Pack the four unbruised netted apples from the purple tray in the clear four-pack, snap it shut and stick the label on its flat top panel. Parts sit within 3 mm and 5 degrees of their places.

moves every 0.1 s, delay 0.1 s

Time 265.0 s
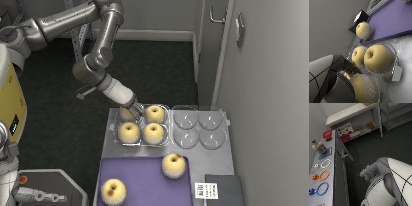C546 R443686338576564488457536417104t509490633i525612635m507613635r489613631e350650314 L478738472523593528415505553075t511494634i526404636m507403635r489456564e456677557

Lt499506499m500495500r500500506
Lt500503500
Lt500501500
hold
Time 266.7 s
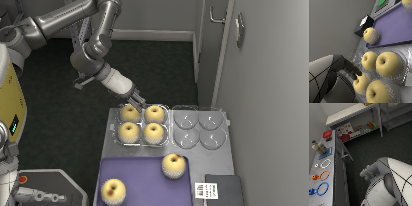C546 R443686338576564488457536417104t509490633i525612635m507613635r489613631e350650314 L478726472523593528415505553084t510502634i524396636m506408633r489456571e454670557

Lt499508499i493492498m501545452
Li495496499m502524457
hold
Li499500500m500501492
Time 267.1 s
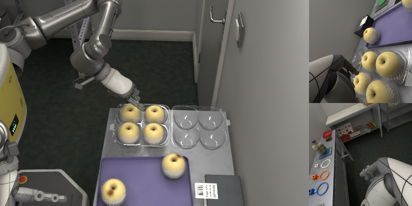C546 R443686338576564488457536417104t509490633i525612635m507613635r489613631e350650314 L478726472523593528415505553074t509510633i517388634m507453582r489456571e454670557

hold
L500499501t501495501i500501501
L505499503497497501500t501492501i500503501
L511499506494494503500t502490501i500506501
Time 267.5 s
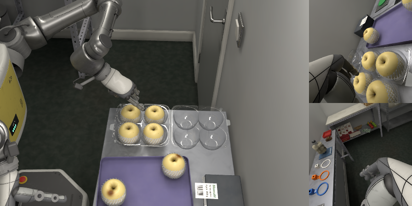C546 R443686338576564488457536417104t509490633i525612635m507613635r489613631e350650314 L478726472523593528415505553070t509507633i516390635m507453580r489456571e454670557

L518499509490491505500t502490500i500509500
L522498510488489507500t502490500i500510500
L524498511487487508500t502491500i500509499
L524498511486487507500t501496500i500504500
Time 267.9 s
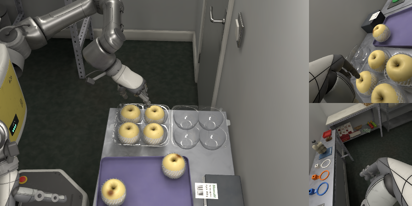C546 R443686338576564489457536417104t509490633i525612635m507613635r489613631e350650314 L487726475510598515407503537049t511493634i516403636m507453580r489456571e452675564

L524499511486487507500t501497500i500505500
L524499511487487507500
L524499511487487507500t500492500i500509500m500500498r500500498
L524499512487488507500t500499500i500501500m500499500r500501500
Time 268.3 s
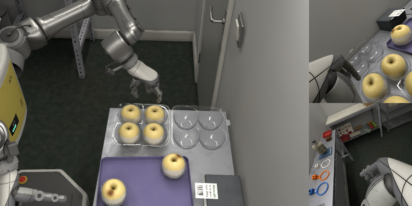C546 R443686338576564489457536417104t509490633i525612635m507613635r489613631e350650314 L496726478499600500402499522044t512490634i516407636m507453580r489456571e450679568

L524499512486488507500t500496500i500505500m500500499
L524499512486487507500t500503500i500497500m500500501r500500501
L523500511487487506500i500498500
L523500511487487506500
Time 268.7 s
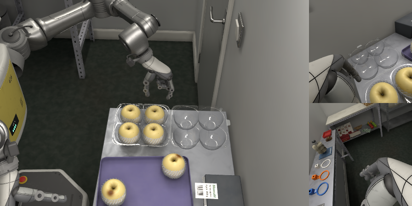C546 R443686338576564489457536417104t509490633i525612635m507613635r489613631e350650314 L507726482490597477401490503041t512488634i516409636m507453580r489457571e448685572

L523500511487487507500
L523500512487487507500t500501500
L523500511487487507500
L523500511486487507500
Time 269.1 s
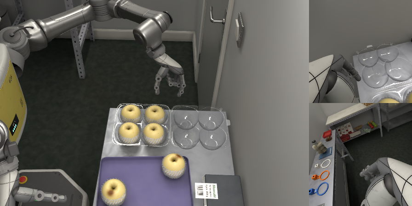C546 R443686338576564489457536417104t509490633i525612635m507613635r489613631e350650314 L517726485485589458403478487043t512490634i516408636m507453580r489456571e447690573

L523500511486487507500
L522501511487487507500
L520502510487487507500
L518503509487487507500
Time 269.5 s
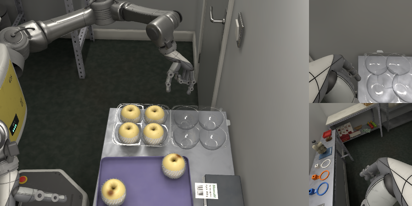C546 R443686338576564488457536417104t509490633i525612635m507613635r489613631e350650314 L526726489486578439410464476043t512490634i516408636m507453580r489456571e448695572

L516507508488488507500
L515509506489489506500
L512516503493493503500
L508520500
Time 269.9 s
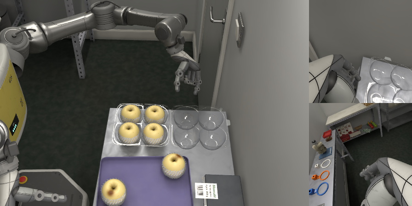C546 R443686338576564488457536417104t509490633i525612635m507613635r489613631e350650314 L533730490489567426417453469043t512490634i516408636m507453580r489456571e448700571

L503515499
L501505499
L499499500
hold
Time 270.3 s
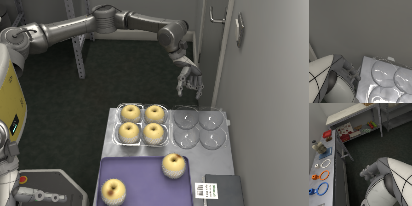C546 R443686338576564488457536417104t509490633i525612635m507613635r489613631e350650314 L534734490489567426417453469043t512490634i516408636m507453580r489456571e449703571

L499501500
L499510496
L499520490
L499519484
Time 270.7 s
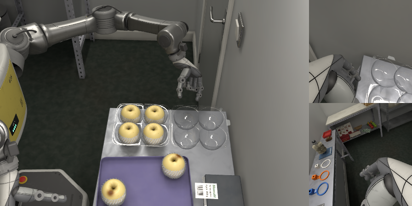C546 R443686338576564488457536417104t509490633i525612635m507613635r489613631e350650314 L534738488490567426417453469043t512490634i516408636m507453580r489456571e449705570

L499511481i500501500
L499499484499500498500t500501500
L499491488499501496500t500497500i500505500m500500499r500500499
L498483495499502493500t500501500i500501500m501500500r499500500
